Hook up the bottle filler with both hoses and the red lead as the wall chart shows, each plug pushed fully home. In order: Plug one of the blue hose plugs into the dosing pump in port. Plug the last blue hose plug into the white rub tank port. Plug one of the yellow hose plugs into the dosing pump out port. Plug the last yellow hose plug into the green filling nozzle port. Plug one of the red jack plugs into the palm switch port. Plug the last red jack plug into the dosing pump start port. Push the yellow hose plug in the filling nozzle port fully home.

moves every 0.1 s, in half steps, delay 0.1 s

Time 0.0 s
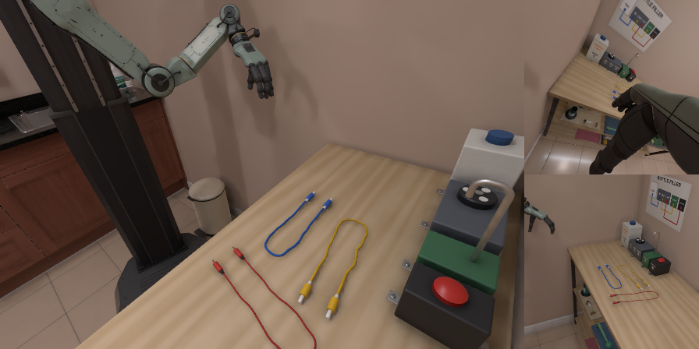C534 R493567494500600500553500415115t519487648i527625649m505626650r484626645e407548478

hold
Rm500498500
Ri497500500m500477498r500488501
Ri495500500m501448482r500451492
Ri493500499m502437455r502431465
Rm502456451r503443438
Rm502482466r504475447
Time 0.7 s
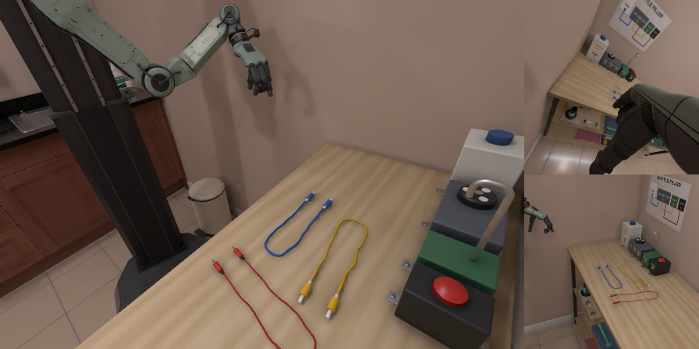C534 R493567494500600500553500415086t519487647i521622649m506561616r484561622e407548478

Rm501496487
Rm500499492r500500492
Ri500501500
R499500493t500503501i500497500
R497498480501500498500t500507501i500493500
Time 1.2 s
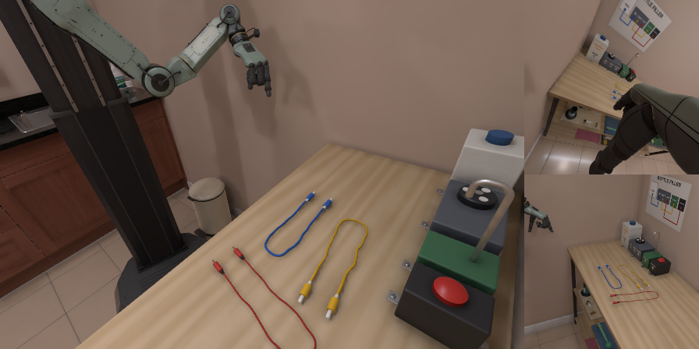C534 R493567494500600500553500415081t520487648i520621650m508552590r487548580e407548478

R493494458502502496500t500510501i500491500
R489492435502504496500t500510500i500491500
R485492417502504496500t500510500i500491500
R483492405503504495500t500510500i500490498
R480490398503504495500t500510500i500489492
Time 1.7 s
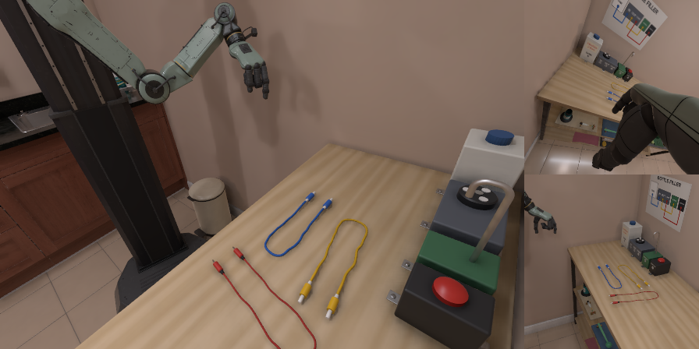C534 R491566478503600502551500414058t520502649i520606650m507552590r487548580e402553468

R474490395503504495500t500510495i501490486
R471492398503506495500t500511488i502491484
R470492400501506494500t501510484i502492489
R470492400501504494500t502507486i502491495
R467494401501504494500t501507491i501491499
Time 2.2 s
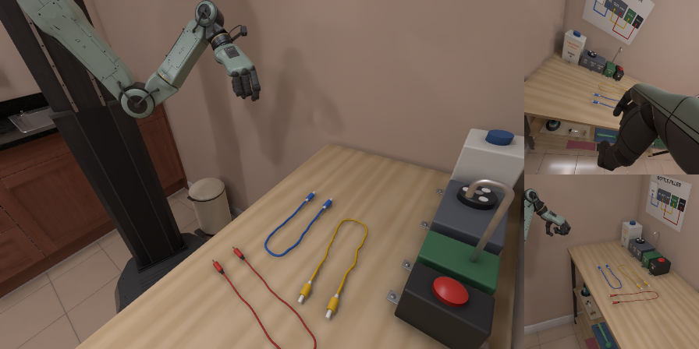C534 R484563450509599506547500412031t521520635i522588631m507552590r487548580e392559455

R464494401501506494500t501508496i501490500
R463494400501506494500t500510499i500495500
R460494401501504494500i500495500
R459494403503504495500t500506500i500497500
R456494404501506494500i500499500
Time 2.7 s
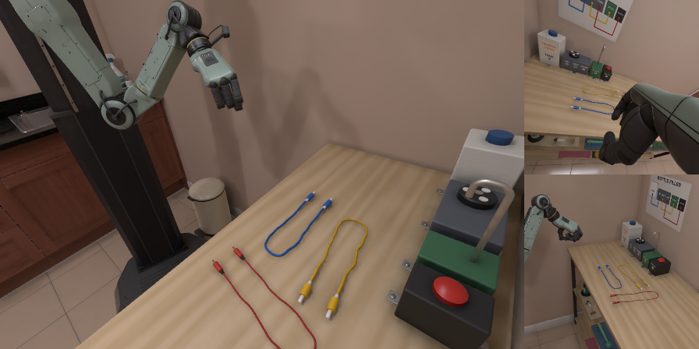C534 R474561422515598508544501410013t522532629i523577631m508552590r487548580e382563446

R455496406501506494500t501503498i501493497m500500498r500500498
R454496405501506494500t500498500i500499500m501500500r499500500
R453494406501506494500t500501500r500500501
R450494407501506494500t500502500i500499500r500500501
R450496407501504494500t501509497i502492496m500500497r500500497
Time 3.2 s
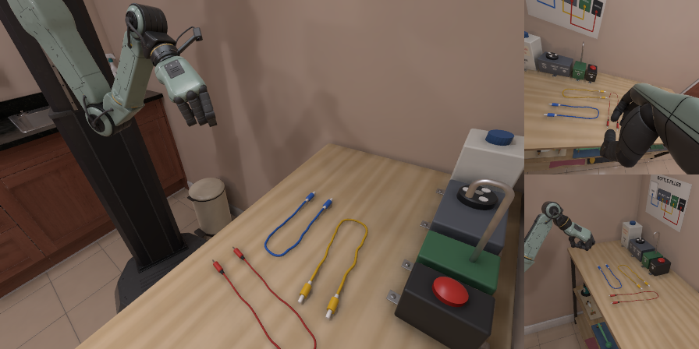C534 R461560395522597510539501408009t522535629i524575631m508552590r486548580e375564440

R447496408501504494500t500502500i500501500m499500500r500500499
R444496411501506494500r500500501
R443496412501506494500
R440496413501506494500r500500501
R436496416500506496500
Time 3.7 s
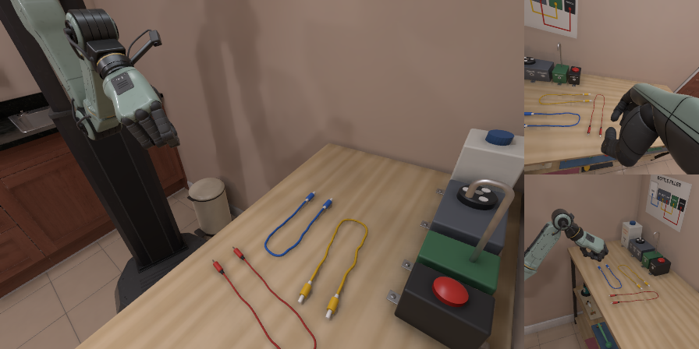C534 R446558370529595512536501407006t522538628i524575630m508552590r486548580e370564434

R434496419500506496500
R433496426501506494500
R433496435501504494500
R439496449500504496500
R450496462499504497500
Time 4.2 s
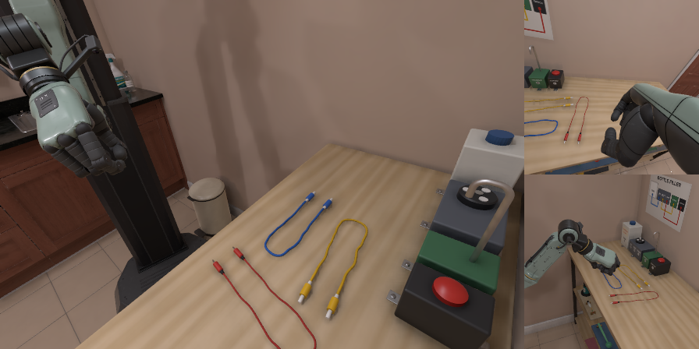C534 R428557349535593512532500405006t522538628i524575630m508552590r486548580e367563427

R466498475
R480498487500502500500
R491500495
hold
R500500500
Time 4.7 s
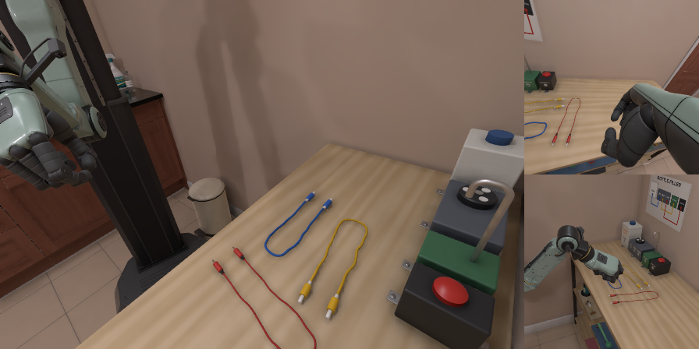C534 R422557344536592512530500405006t522538628i524575630m508552590r486548580e366563425

hold
hold
B500500502
B500500507
B500500514
R500500500 B500500522
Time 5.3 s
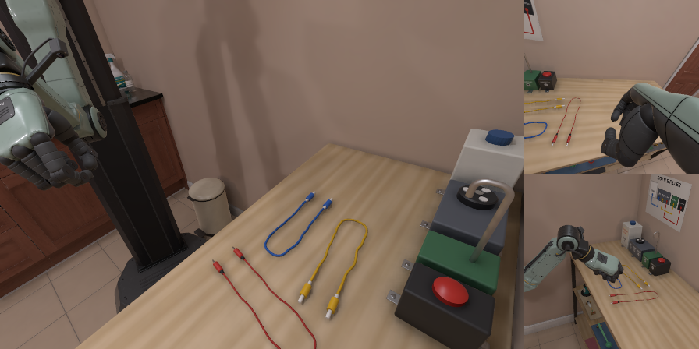C534 R423557345536592512531500405006t522538628i524575630m508552590r486548580e366563426

R502500501 B500500529
B500500535
B500500540
B500500546
B500500551
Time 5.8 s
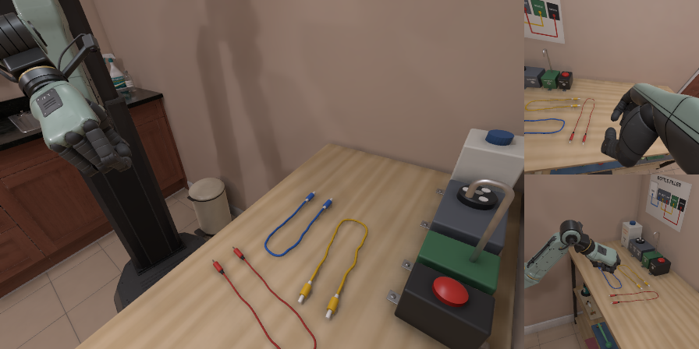C534 R436557354534592516542500409006t522538628i524575630m508552590r486548580e370563428

B500500555
B500500559
R501500503 B500500562
B500500564
B500500566
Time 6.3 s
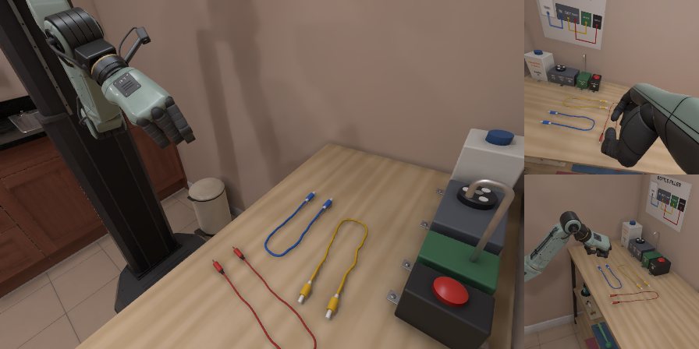C534 R460557380529593524563500422006t522538628i524575630m508552590r486548580e379563436

B500500566
B500500566
B500500566
B500500565
B500500562
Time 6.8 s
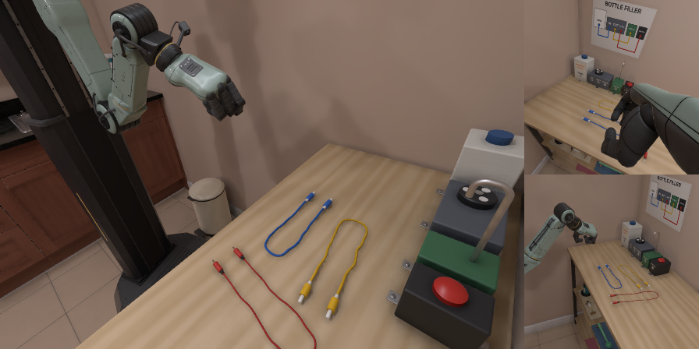C534 R479557412522593531580500440006t522538628i524575630m508552590r486548580e386563445

B500500559
B500500555
B500500551
B500500546
R501500498 B500500541
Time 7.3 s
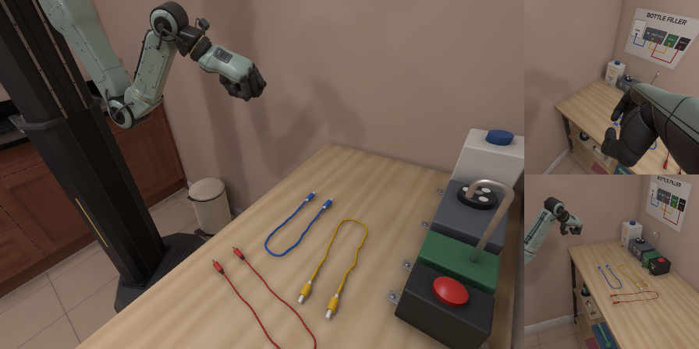C534 R487557441515593535591500459006t522538628i524575630m508552590r486548580e389563454

B500500535
B500500528
B500500521
R499498497 B500500515
B500500508
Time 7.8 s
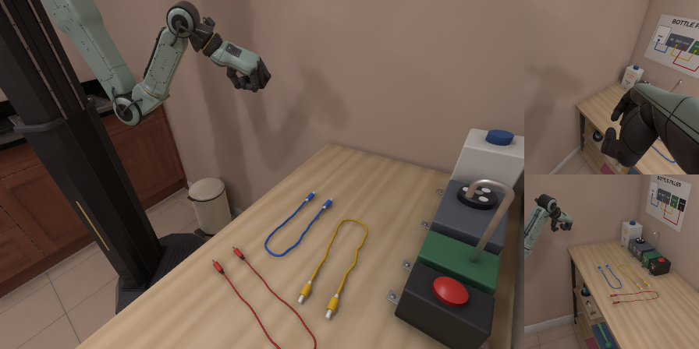C534 R489557457511593536595500470006t522538628i524575630m508552590r486548580e390563458

R499500497 B502500501
B510500494
B520500488
B530500482
B539499477
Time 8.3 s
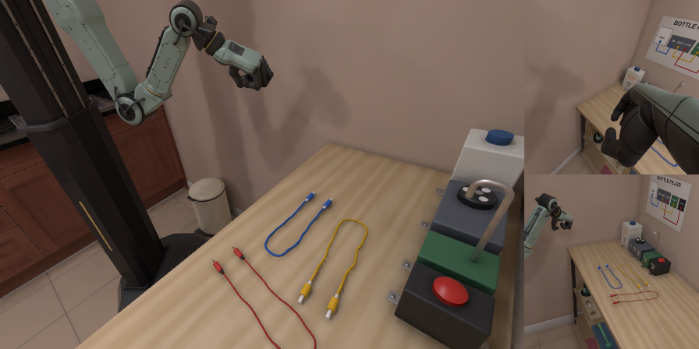C534 R494556454512592536595500468006t522538628i524575630m508552590r486548580e398563456

B547499473
B552499472
B555498470
B557498468
B557498470
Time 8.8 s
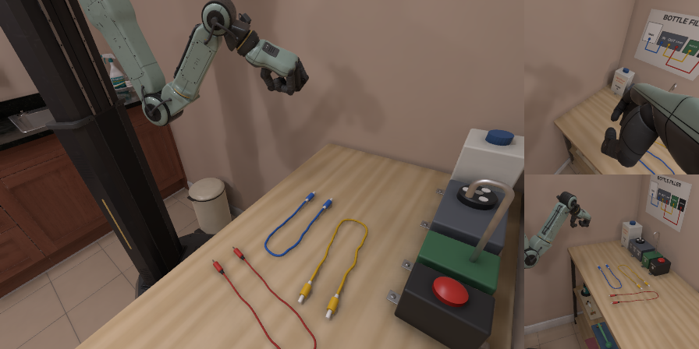C534 R520557435516593534591500458006t522538628i524575630m508552590r486548580e426563447

B554499472
B549499474
B543499475
B535499480
B526499486
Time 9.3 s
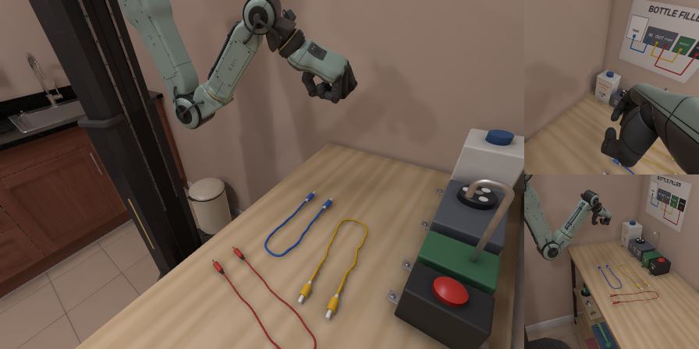C534 R544557414519593533586500449006t522538628i524575630m508552590r486548580e449563437

B516500492
hold
hold
hold
hold
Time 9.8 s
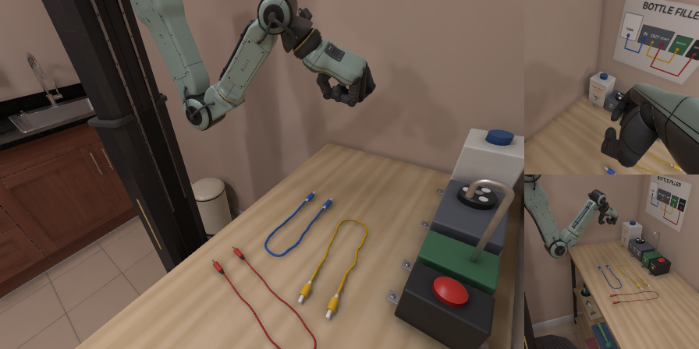C534 R548557410520593532585500447006t522538628i524575630m508552590r486548580e453563435

hold
hold
R500504500
R497510501e500512500
R497520501e503524499
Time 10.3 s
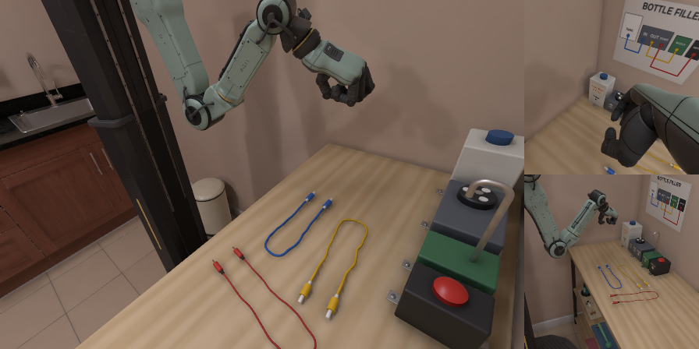C534 R548558410520593532585500447006t522538628i524575630m508552590r486548580e452564435

R500532500e503536499
R503544499e500540500
R503552499e494544503
R500548500e494542503
R497540501e497540501
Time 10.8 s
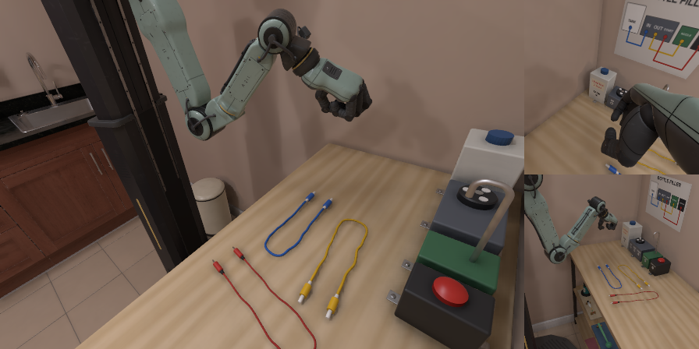C534 R548569410520593532585500447006t522538628i524575630m508552590r486548580e452575436

R500538500e500540500
R500540500e500540500
R500542500e500540500
R500542500e500540500
R500538500e501540498
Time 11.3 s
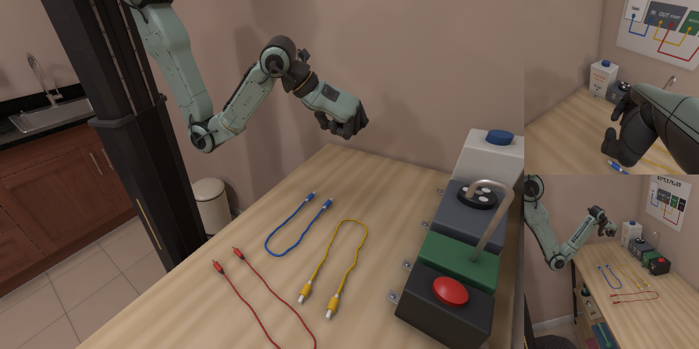C534 R548581410520593532585500447006t522538628i524575630m508552590r486548580e452586436

R500538500e500540500
R500540500e500540500
R500540500e500540500
R500538500e501540498
R500538500e503540499
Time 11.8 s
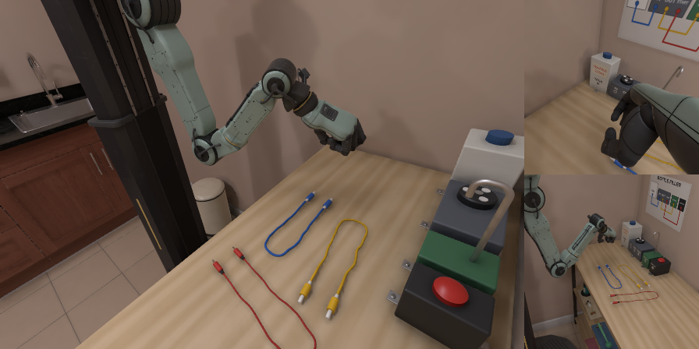C534 R548591410520593532585500447006t522538628i524575630m508552590r486548580e452595436

R500540500e500540500
R500540500e500540500
R500538500e501540498
R500530500e506538497
R500520500e507530495
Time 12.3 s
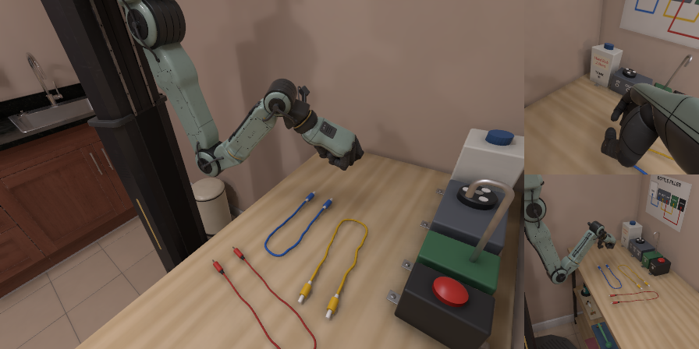C534 R548602410520592532585500447006t522538628i524575630m508552590r486548580e452608436

R500510500e504516497
hold
hold
hold
hold
R493506492501502498500
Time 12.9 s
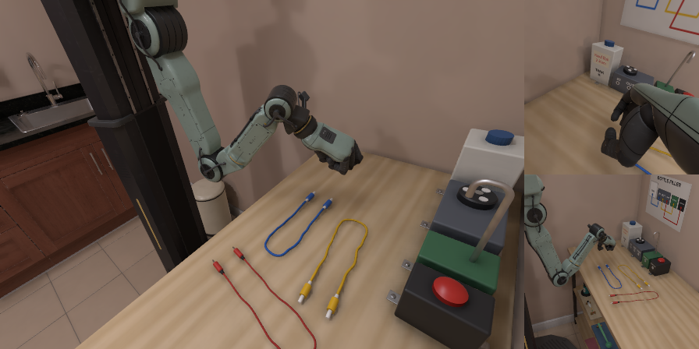C534 R548604410520592532585500447006t522538628i524575630m508552590r486548580e453610435

R485514481503504499500
R473526465505508498500
R463542451507512495500
R457558445508514493500
R455566444508516493500
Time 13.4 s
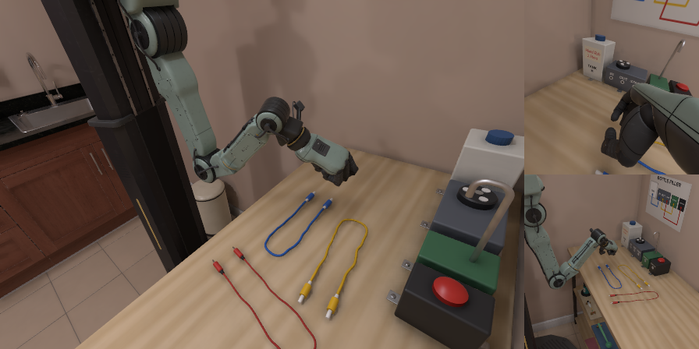C534 R541612401525590535581500441006t522538628i524575630m508552590r486548580e443612438

R463564455506514492500
R472558467505512496500
R484542480504510497500
R492524489
R496512495
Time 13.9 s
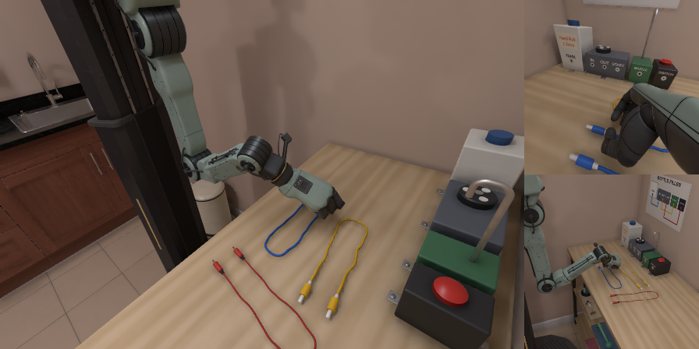C534 R534626391533587537574501433006t522538628i524575630m508552590r486548580e435613444

hold
hold
hold
R504502505
R510504512500502500500
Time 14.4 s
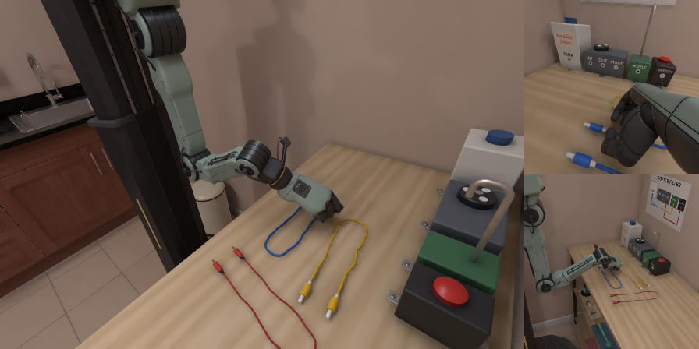C534 R534627391533587537574500433006t522538628i524575630m508552590r486548580e435613444

R516506517
R521510525
R519514524500502500500
R514518517
R507520508
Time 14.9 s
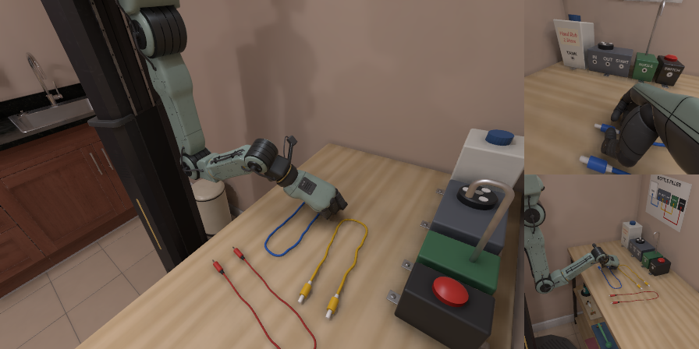C534 R539630396534587536573500431006t522538628i524575630m508552590r486548580e433613446

R501518503
R500512500
R500508500
hold
R500504500
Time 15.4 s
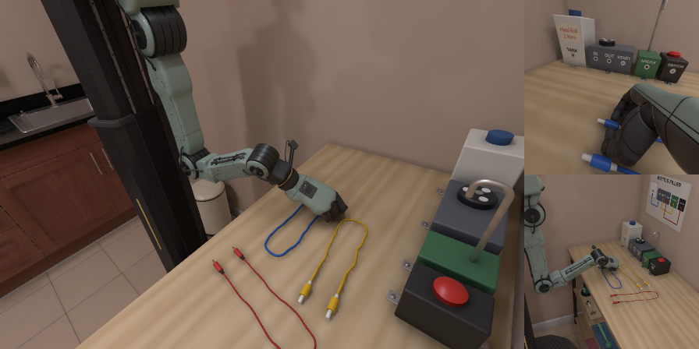C534 R539633397534587536573500431006t523538628i524575630m508552590r486548580e432613446

Rt500499501
hold
Rt500501501i500499500
Rt499504500i500495500
hold
Ri500495500
Rt500502499i501497498r500500499
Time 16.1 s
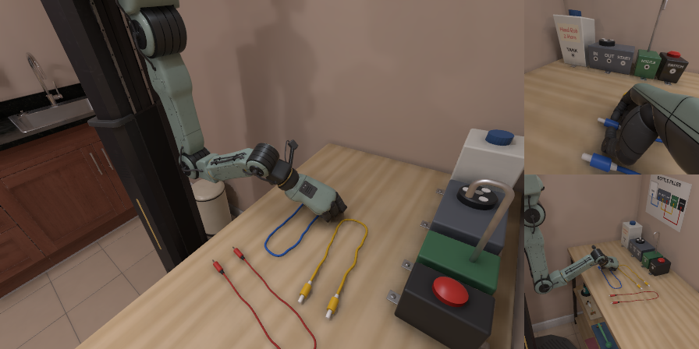C534 R539633397534587536573500431003t523540628i524572631m508552589r486548580e433613446

Rt501510495i502490494m500500497r500500497
Rt502518491i504483490m500500496r500500496
Rt502519491i503483491m500500496
Rm500500496r500500497
R500496500i502483491m500500496r500500497
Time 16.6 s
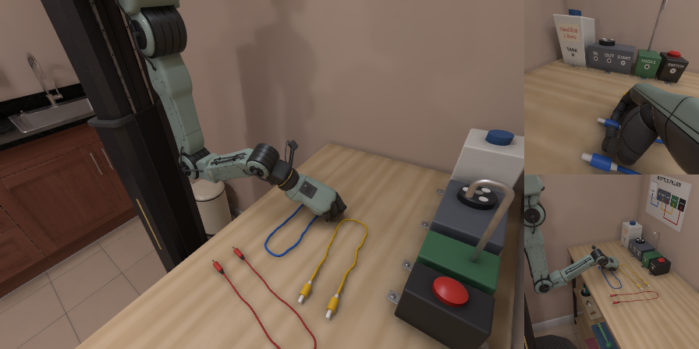C534 R539633397534587536573500431000t523542628i528570630m508552585r486549576e432613446

R501488498m501500496r500500497
R504478500500504500500t503517491i499484492m501500496r500501497
R507468499500508500500t503513494i501488494m500500496r500501497
R516464500502512501500t502509496i500491496m500500496r500501497
R525466500503520504500t503512495i500489495m500501497r500501497
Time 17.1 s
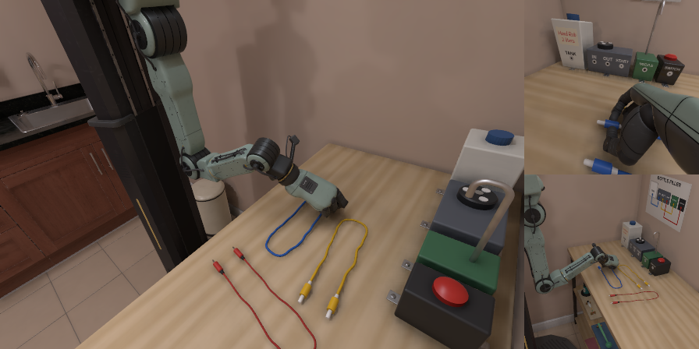C534 R540628397535587535570501428000t521542628i526569630m508552578r486550571e435613445

R532470499503528506500t503514493i502487493r500501497
R538476500505532507500t503516492i503486492m500502499r500501498
R543480500505534507500t503518490i503484491r500501499
R543482500503534506500t504520489i503483490
R546486500503534506500
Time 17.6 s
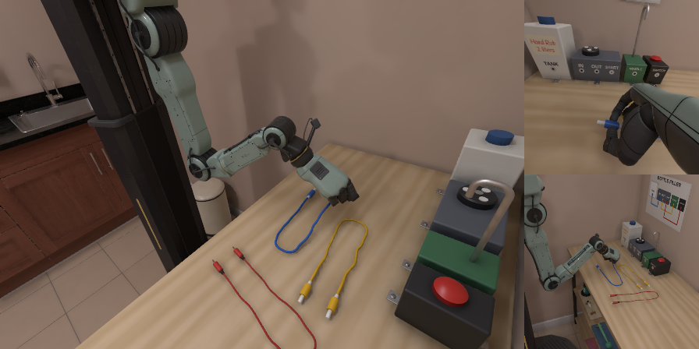C534 R551620396539588528546508411001t520542628i525569630m508554576r486551567e445612440

R546488500506534506500
R547490500506534506500
R547492500506534506500
R547494500507534504500
R547496500507536504500
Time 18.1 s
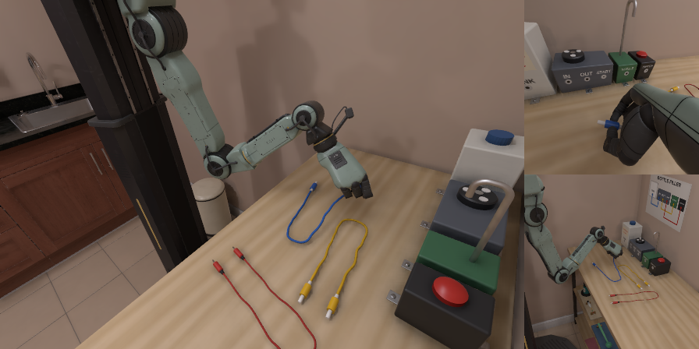C534 R564618396543588519514515402001t520542628i524569630m508555576r486551567e462608438

R546498500507536504500
R547498498507534504500
R548500499508534502500
R548502499506534501500
R548504496506534501500
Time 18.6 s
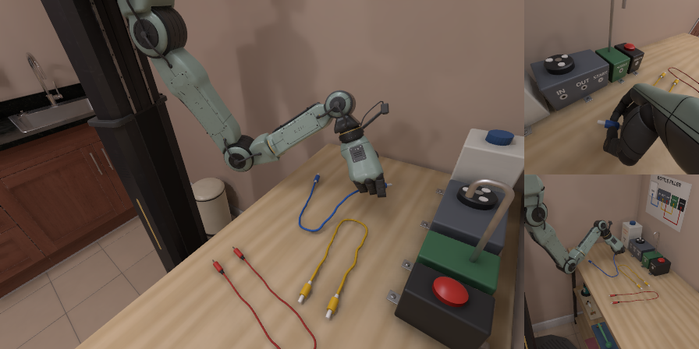C534 R577618395546588511480522405001t520542628i524569630m508555576r486551567e480600437

R546506495509534500500
R546506495509534500500
R546508495507534499500
R545508492507534499500
R543510491507534499500
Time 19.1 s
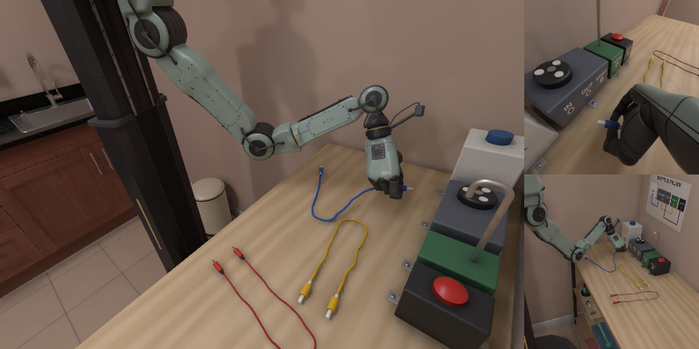C534 R590620394548588501449529419001t520542628i524569630m508555576r486551567e497589435

R539510491506532497500
R532510492506526497500
R522506493505518498500
R514502496503510499500
Rt503518491i503484491
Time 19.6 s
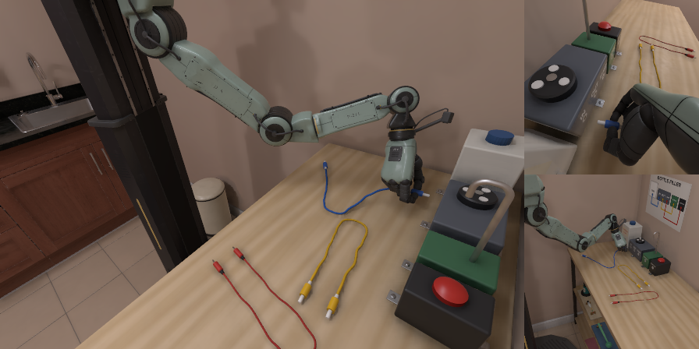C534 R599622391549587494432534435001t520542628i524569630m508555576r486551567e507578433

R500500500500502500500t503513494i503488494m500500499r500501499
Rt502509496i501492496
Rt504510496i498492496
hold
Rm500500501r500500501
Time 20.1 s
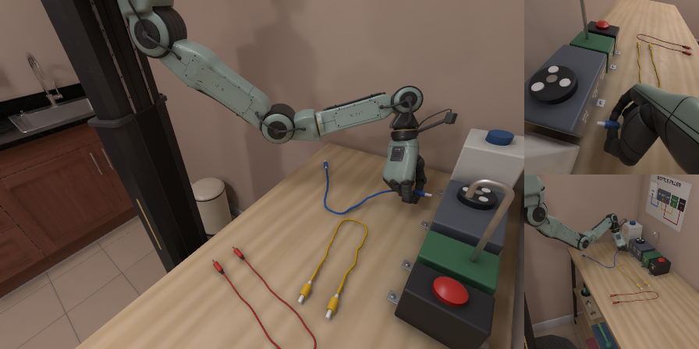C534 R600622391549587494431534436001t520541629i525569630m508555575r486552566e507578433

R504500497498502499500
R507500495496504498500
R511500492496506495500
R513500489496510495500
R510500490495510497500
